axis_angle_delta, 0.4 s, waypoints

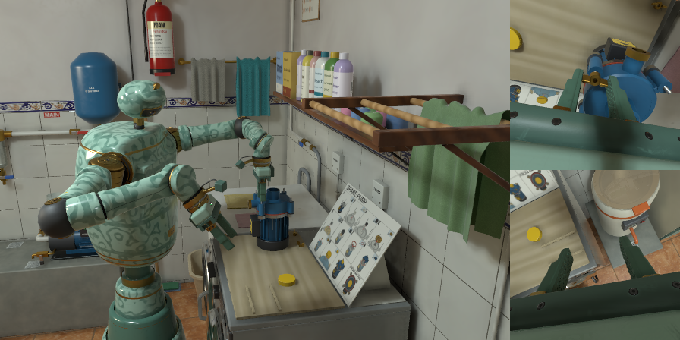R 474 -359 295, 61 11 -78, 18 -98 -1, 64. L 459 129 240, 0 0 -100, -38 92 0, 33. Base. Camera 767 -1378 797, -21 94 -28, 98 21 0

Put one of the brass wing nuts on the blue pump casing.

right position: 0.0 -0.1 0.0
left position: 0.0 0.0 -1.0; rotation: -0.93 0.38 0.02 0.1; gripper: 2.3
base: 0.0 0.0 0.0
